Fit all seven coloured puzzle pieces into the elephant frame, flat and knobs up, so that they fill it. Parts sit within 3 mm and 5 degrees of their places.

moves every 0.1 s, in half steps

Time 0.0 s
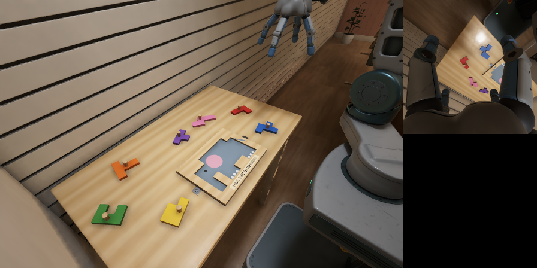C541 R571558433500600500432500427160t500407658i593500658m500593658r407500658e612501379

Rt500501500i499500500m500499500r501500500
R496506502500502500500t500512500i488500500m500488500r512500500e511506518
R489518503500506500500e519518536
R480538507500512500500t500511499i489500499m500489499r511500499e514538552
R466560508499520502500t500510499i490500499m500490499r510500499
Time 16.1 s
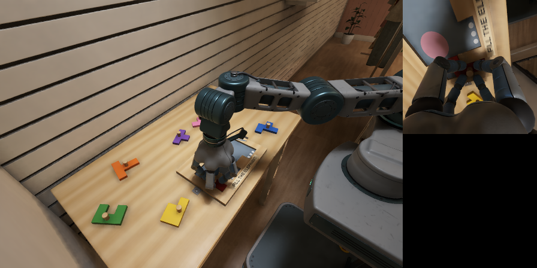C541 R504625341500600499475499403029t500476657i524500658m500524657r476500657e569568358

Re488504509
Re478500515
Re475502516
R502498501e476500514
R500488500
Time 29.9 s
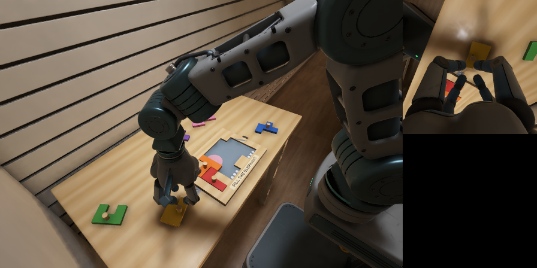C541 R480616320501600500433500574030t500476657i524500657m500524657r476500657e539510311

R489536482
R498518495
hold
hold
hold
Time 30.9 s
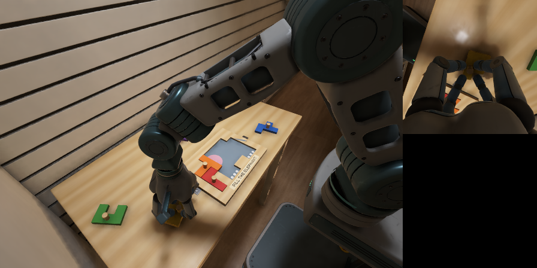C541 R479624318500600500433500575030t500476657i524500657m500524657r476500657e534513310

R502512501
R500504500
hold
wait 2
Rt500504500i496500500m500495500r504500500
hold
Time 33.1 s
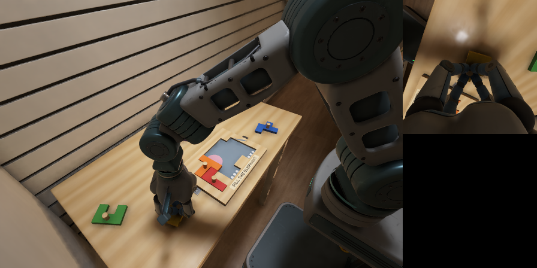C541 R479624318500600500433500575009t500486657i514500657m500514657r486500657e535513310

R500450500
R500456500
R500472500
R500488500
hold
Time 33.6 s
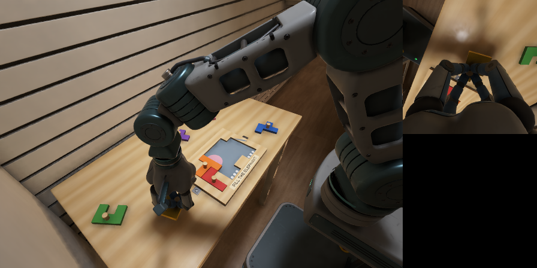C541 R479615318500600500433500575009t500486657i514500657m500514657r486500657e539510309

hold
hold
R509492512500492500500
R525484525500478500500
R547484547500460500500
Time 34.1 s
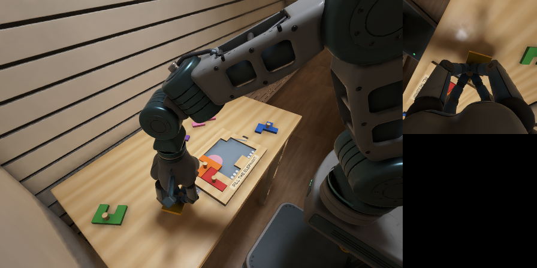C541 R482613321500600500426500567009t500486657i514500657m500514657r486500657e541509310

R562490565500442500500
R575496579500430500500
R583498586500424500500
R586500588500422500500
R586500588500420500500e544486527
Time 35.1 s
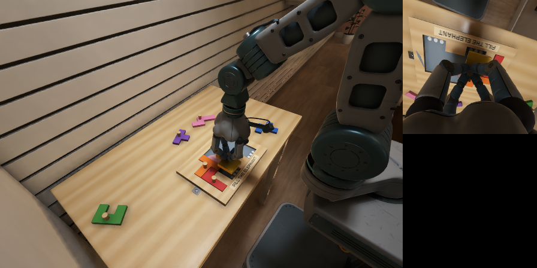C541 R517616357498600499408498462009t500486657i514500657m500514657r486500657e560501325

R503536506e474508513
R500526500
R499512497
hold
hold
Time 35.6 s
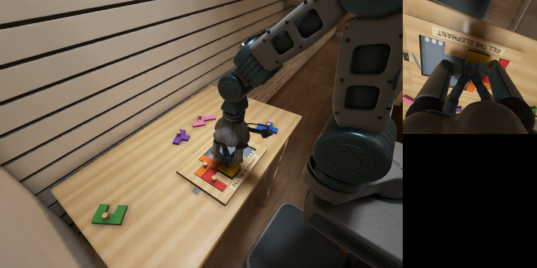C541 R518621357499600499408498461009t500486657i514500657m500514657r486500657e556502327

hold
R500500500
R500502500
R500506500
R500508500
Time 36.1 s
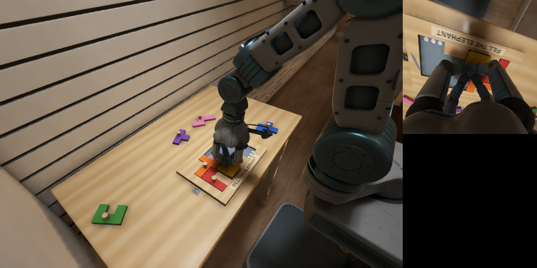C541 R517622357499600499408498461009t500486657i514500657m500514657r486500657e555502328

R502510501
R502510501
R500510500e493506496
R499508497t500516491i474501483m500473483r525501484
R501506498
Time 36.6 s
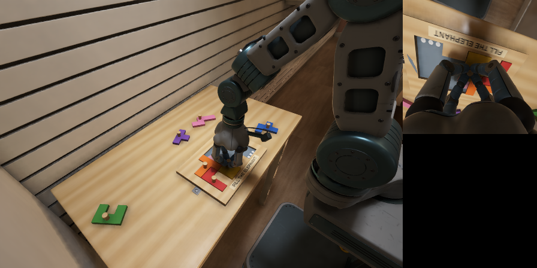C541 R517624357499600499408498461009t500486657i514500657m500514657r486500657e553503328

R502504501502500501500
R500504500
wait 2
R500500500
hold
Rt500508496i486500493m500486493r513500493
Rt500499500i501500500m500499500r501500500
Rt500498500i502500500m500502500r498500500
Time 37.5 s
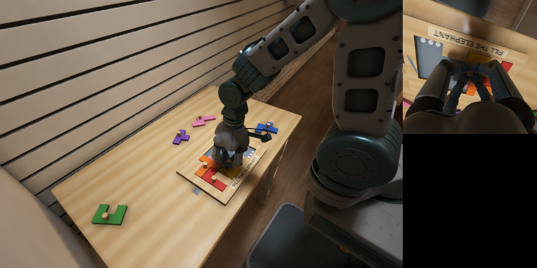C541 R518624357498600500408498461012t500484657i516500658m500515658r485500657e553503328

Rt500496500i504500500m500504500r496500500
Rt500492499i508500499m500509499r492500499
Rt500492500i508500500m500510499r491500500
Rt500495500i506500500m500506500r494500500
Ri502500500m500502500
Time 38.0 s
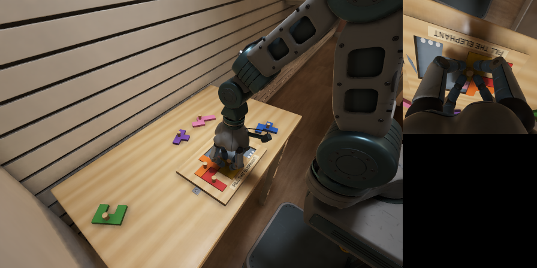C541 R518625357498600500408498461030t500476657i524500657m500525657r476500657e553503328

R500494500
R500480500
R498462503
R496446511
R488448534498498499500
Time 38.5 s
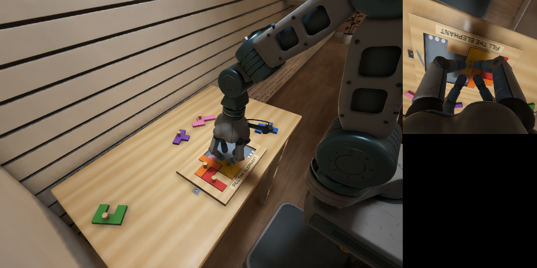C541 R517616359498600500408498461029t500476657i524500657m500524657r476500657e557502325

R478464563
R467482591501496498500
R461494609501496498500
R458500619500494500500
R455502624
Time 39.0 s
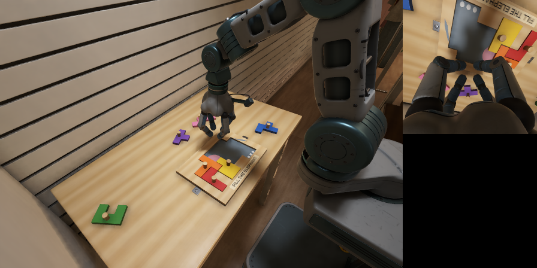C541 R508612385500600499409499457029t500476657i524500657m500524657r476500657e550505340

R455500624502496501500
R456500622502494501500
R457500621502494501500
R458500619502496501500e464552583
R464514601502496501500
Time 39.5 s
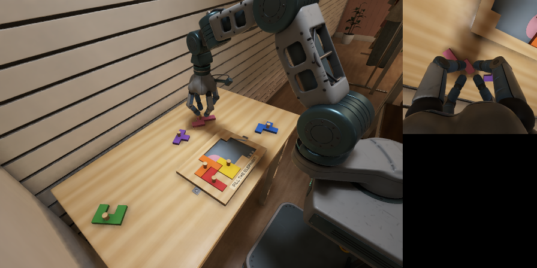C541 R496612417500600499411500454029t500476657i524500657m500524657r476500657e539516365

R472540574
R483548546502498501500
R493536521
R497516505
hold
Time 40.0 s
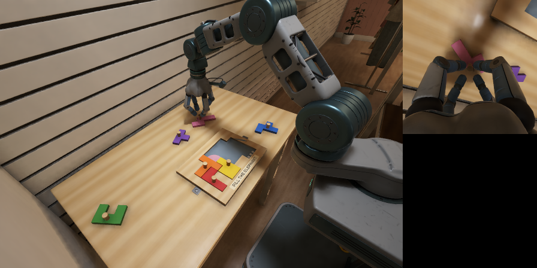C541 R493620425500600500412500452029t500476657i524500657m500524657r476500657e535524375

R500502500
hold
hold
R501512498
R501522498
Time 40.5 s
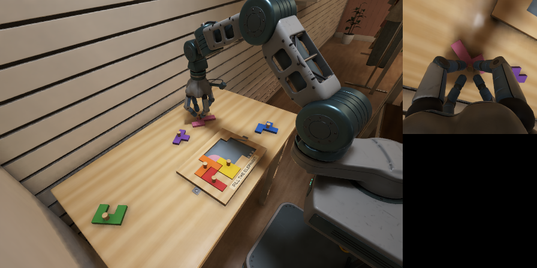C541 R493622425500600500412500452029t500476657i524500657m500524657r476500657e535525375

R500526500
R500522500
R500512500
hold
hold
Rt500504500i495500500m500495500r504500500
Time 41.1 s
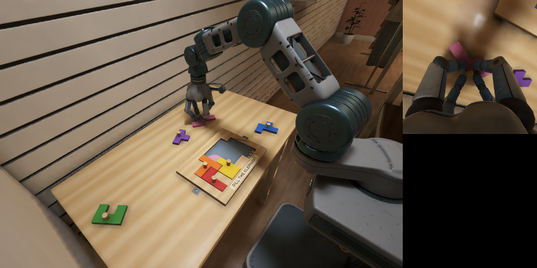C541 R493626425500600500412500452029t500476657i524500657m500524657r476500657e534526377

hold
Rt500504500r504500500
Rt500504500i495500500m500495500r504500500
Rt500504500i495500500m500495500r504500500
Rt500504500i495500500m500495500r504500500
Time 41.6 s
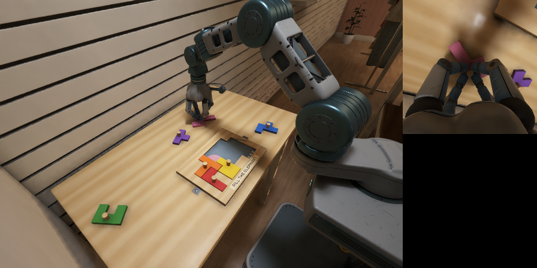C541 R493626425500600500412500452015t500483657i516500657m500517657r482500657e534526376

Rt500504500i495500500m500495500r504500500
Rt500504500i498500500m500499500r504500500
Rt500502499i495500498m500495498r504500498
Rt500509495i485500491m500485491r514500492
Rt500515491i476500485m500475485r523500486
Rm500477486
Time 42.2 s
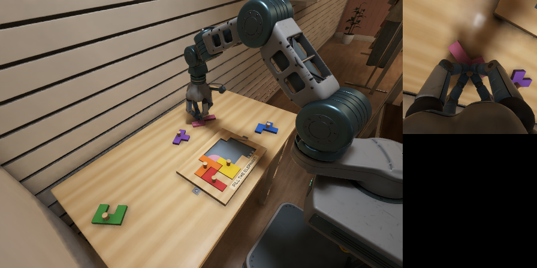C541 R493626425500600500412500452010t500486657i513500657m500514657r485500657e534526376

R500498500t500510494i482500490m500482490r517500490
R500484500
R500468500
R500454500
R500450500
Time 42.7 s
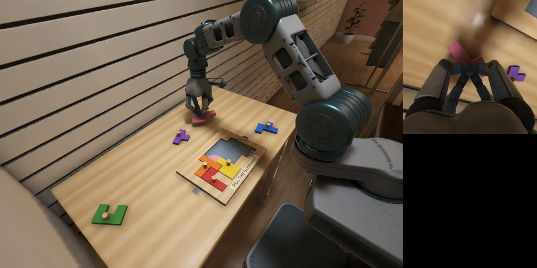C541 R493619425500600500412500452010t500485656i513500657m500514657r484500657e535524375

R500462500
R502480501
hold
hold
hold
R510492487500510500500
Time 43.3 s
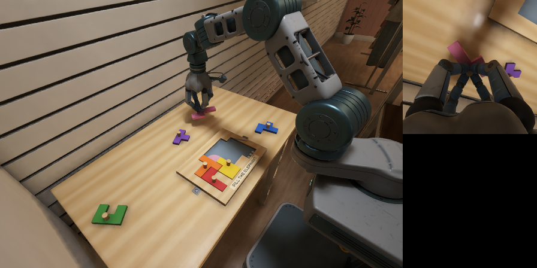C541 R493615425500600500412500452010t500485656i513500657m500514657r484500657e536522374

R524484470500522500500
R547484441499538502500
R566490420499554502500t500511495i481500489m500481489r518500490
R580494403499568502500t500513494i479500487m500478487r521500488
R588498393500574500500t500514492i476500485m500476485r523500486
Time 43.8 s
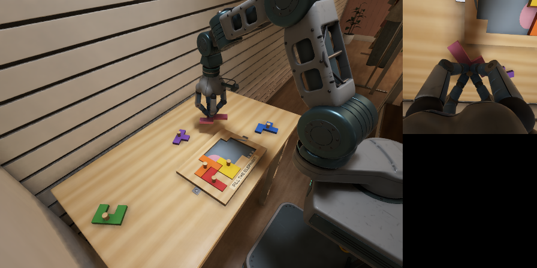C541 R506612409498600500400498490010t500485656i513500657m500514657r485500657e545511359

R584500396500572500500t500515491i475500484m500475484r524500485
R575504407497564501500
R556516433497548501500
R535528458498530499500
R515538481498514499500e494510499
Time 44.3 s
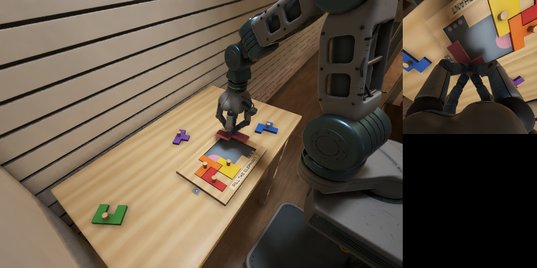C541 R523615388497600502408497540009t500486656i513500657m500514657r485500656e555503341

R506542494t500512494i478500487m500478487r521500488
R503530499t500509496i483500490m500482490r517500491
R499514502t500511494i480500488m500479488r519500489
Rt500510494i482500489m500481489r517500490
Rt500510495i483500490m500482490
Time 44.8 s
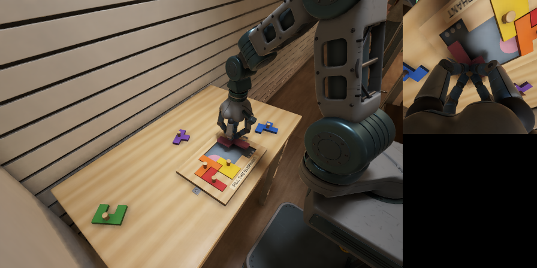C541 R524622387497600501409497541010t500485656i513500657m500514657r484500657e553506344

hold
hold
R502500501
R502502501
R500506500
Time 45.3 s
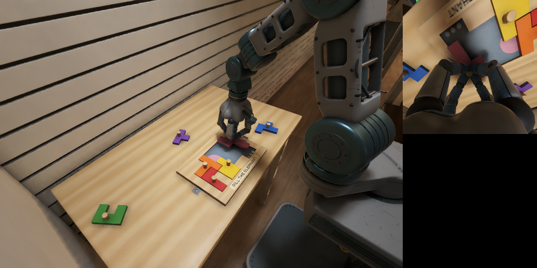C541 R524622388497600501409497541010t500485656i513500657m500514657r484500656e553506344

R500508500
R500510500
R501510503
R501508503
R501504503
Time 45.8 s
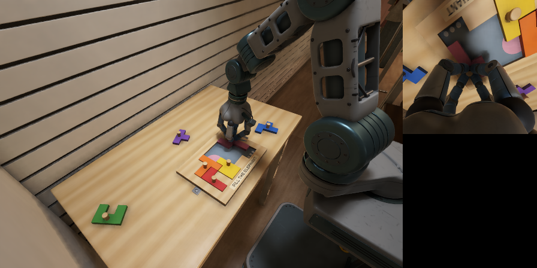C541 R524624388497600501409497541010t500485656i513500657m500514657r484500657e552507345

R500502500
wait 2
Rt500505497i491500495m500491495r509500495
Rt500499500i501500500m500499500r501500500
Rt500498500i502500500m500502500r498500500
Rt500496500i504500500m500504500r496500500
Rt500493500i509500500m500508500r493500500
Rt500492501i509500500m500509500r492500500
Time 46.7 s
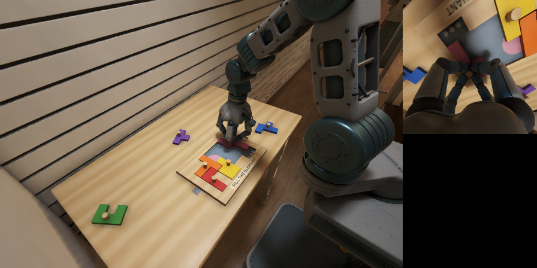C541 R524625388497600501409497541022t500479656i520500657m500520657r479500657e552507346

Rt500496501i506500500m500506500r496500500
hold
R500492500
R500480500
R495464502
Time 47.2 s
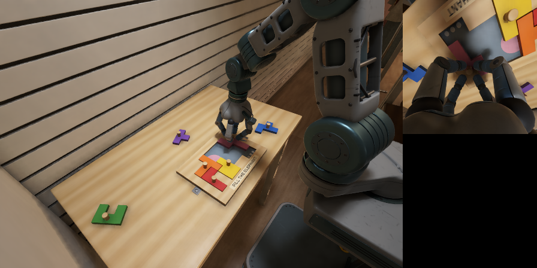C541 R524622388497600501409497541029t500477657i524500657m500524657r476500657e553506344

R486446504t500499500
R460446510499500497500
R425462515
R388484519
R364496524498498499500
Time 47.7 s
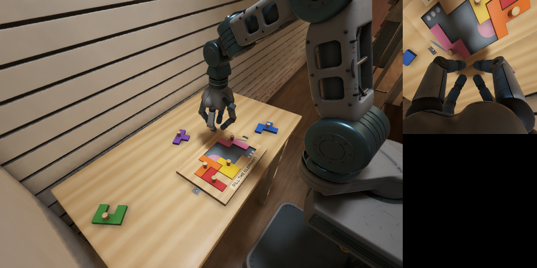C541 R505612391499600500409499541030t500476657i524500657m500524657r476500657e549507344

R355500526
R355502526500498500500
R374514520500498500500
R405540518
R442548513
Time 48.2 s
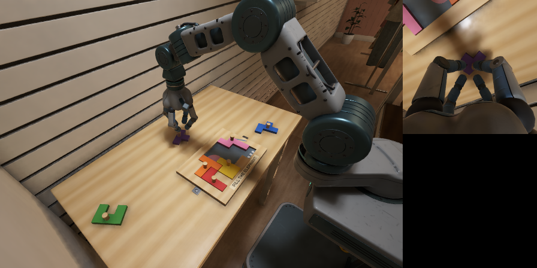C541 R474617397501600499408501540030t500476657i524500657m500524657r476500657e528522357

R474536506
R492518502
hold
hold
hold
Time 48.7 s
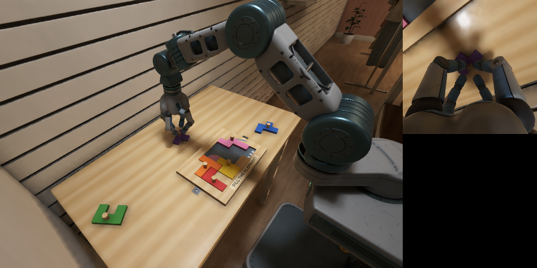C541 R472621397500600500408500540030t500476657i524500657m500524657r476500657e525525359

R500512500
R500524500
R500526500
R502520501
R502512501
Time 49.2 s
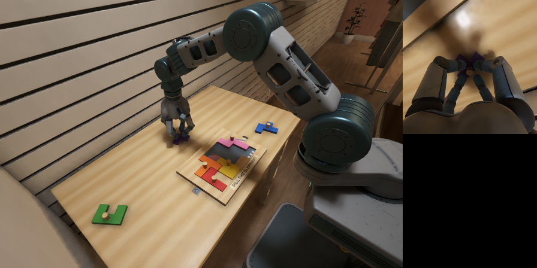C541 R472626397500600500408500540030t500476657i524500657m500524657r476500657e524527360

hold
R500500500
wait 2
Rt500505500i496500500m500495500r504500500
hold
Rt500505500i496500500
Rt500505500i496500500m500495500r504500500
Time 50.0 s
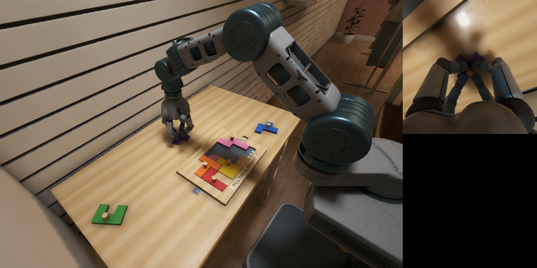C541 R472626397500600500408500540021t500480657i520500657m500520657r479500657e524527360

Rt500505500i496500500m500495500
Rt500505500i496500500m500495500r504500500
Rt500505500i496500500m500495500r504500500
Rt500500499i496500501m500500499
Ri501500500m500500499r504500500
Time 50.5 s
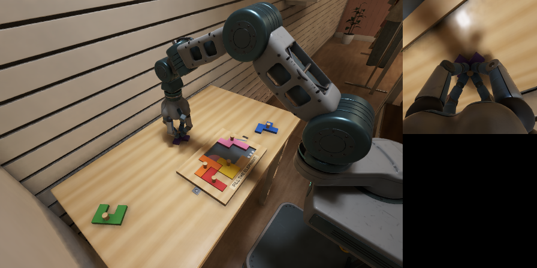C541 R472626397500600500408500540013t500485658i516500658m500516658r484500657e524527360

Rt500506498i495500497m500493497r504500498
Rt500513495i485500491m500482492r513500493
Rt500515493i480500488m500479489r517500489
R500492500i481500489m500479489r517500490e499504493
R500476500i482500490
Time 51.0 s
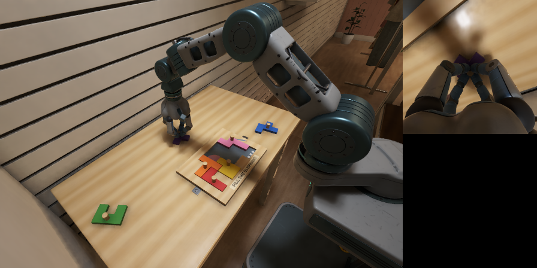C541 R472625397500600500408500540010t500487657i515500657m500515658r486500656e524527359

R501460498
R500450500
R500456500
R500472500
R500488500
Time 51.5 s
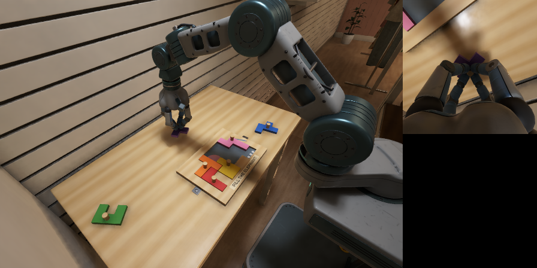C541 R472615397499600500408499540010t500487657i515500657m500515658r486500656e526524357

hold
R500500500
hold
hold
R515492490501488498500
R536484477501474498500
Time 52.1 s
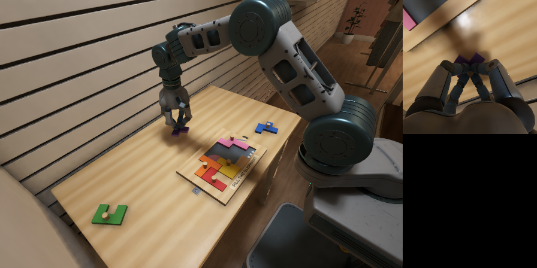C541 R473615397500600500407500537010t500487657i515500657m500515658r486500656e527523356

R567484455500452500500i481500489m500478487r517500490
R594490438501430498500t500515491i478500487m500476485r520500488
R615494423499416497500t500517490i476500485m500473483r522500486
R623496416500408496500t500518490i475500484m500472482r523500485
R621500419500410496500
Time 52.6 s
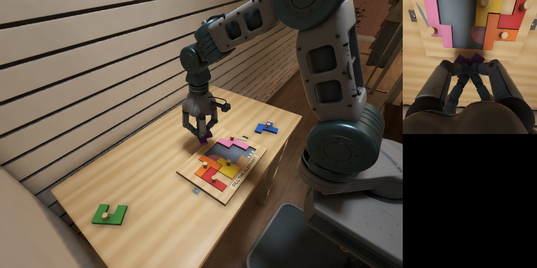C541 R498612380500600501403500475009t500487657i514500657m500515657r486500656e544507341

R609504428500420496500
R581514447498440495500
R551524467498462496500
R524534486499482497500e492504498
R507536495
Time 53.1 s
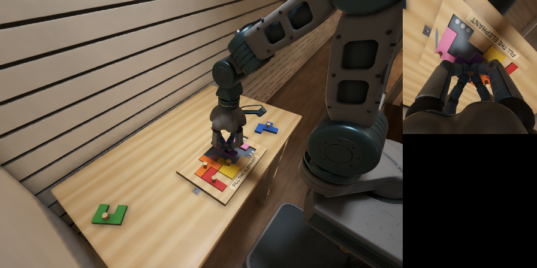C541 R516617368501600501426502433009t500487657i514500657m500515657r486500656e554502332

R499526497
R499512502
hold
R500500500
hold
hold
